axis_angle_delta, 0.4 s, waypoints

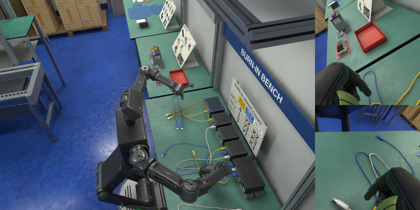R 411 -259 63, -10 -7 -99, -56 83 0, 16, tips 15 25 124, 15 69 125, 6 43 74, -10 40 66, -22 39 60. L 430 401 172, 17 1 -99, 0 -100 -1, 11, tips 15 -28 125, 15 -66 125, 6 -43 74, -10 -40 66, -21 -39 60. Base. Camera 103 -976 1498, 7 71 -70, 98 -17 -8

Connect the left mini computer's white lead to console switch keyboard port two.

right position: 0.0 0.0 -0.6; rotation: 0.11 -0.15 -0.98 3.6; gripper: 1.6; thumb: 0.0 -0.1 0.0; index: 0.0 -0.1 0.0; middle: -0.1 0.1 0.0; ring: 0.0 0.0 0.0; little: 0.0 0.0 0.0
left position: 0.0 0.0 0.0; gripper: 1.1; thumb: 0.0 0.1 -0.1; index: 0.0 0.0 0.0; middle: 0.0 0.0 0.0; ring: 0.0 0.0 -0.1; little: 0.0 0.0 0.0
base: 0.0 0.0 0.1
